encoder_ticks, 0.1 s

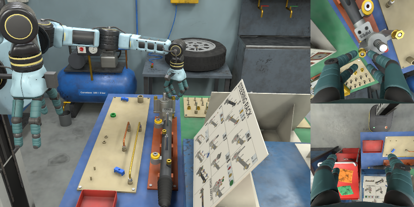R joints 30 120 -5 123 -52 97 116, 309 -362 411, 0 0 -100, 0 100 0, 112, tips 19 -66 131, 19 66 131, -19 66 131, -19 -66 131. L joints 76 33 -75 47 -103 87 163, 613 325 150, 0 0 -100, -87 49 0, 21, tips 19 19 131, 19 -19 131, -19 -18 131, -19 18 131. Torso joints 865. Base. Camera 594 -893 757, -5 88 -47, 100 6 0
2388,3416,1994,3451,1451,3152,3372,112,19,-66,131,19,66,131,-19,66,131,-19,-66,131,2912,2425,1194,2578,872,3040,3898,21,19,19,131,19,-19,131,-19,-18,131,-19,18,131,865,0,0,2048

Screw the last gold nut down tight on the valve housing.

2388,3417,1994,3452,1451,3152,3372,112,19,-66,131,19,66,131,-19,66,131,-19,-66,131,2909,2427,1195,2580,874,3034,3886,11,19,14,131,19,-14,131,-19,-13,131,-19,13,131,865,0,0,2048
